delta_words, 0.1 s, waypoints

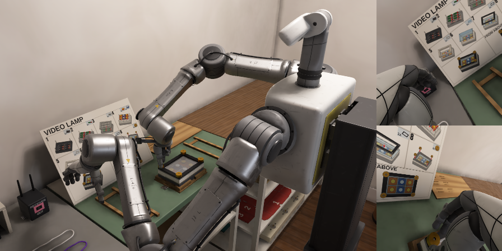R -106 742 1145, 0 100 2, -3 -2 100, 27, tips 15 29 134, 25 73 135, 6 72 135, -11 43 71. L -312 668 865, 0 100 0, 78 0 -63, 104, tips 7 24 126, 25 -126 126, 7 -126 127, -11 -127 123. Base. Camera 830, 0 45 89, 100 -1 0

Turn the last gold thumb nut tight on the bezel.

R up 1 ccw 17 open 1t500500500i501500500m500500500r500500499 L right 0 tipaway 0t500499500m500501500r500500500 B500500500
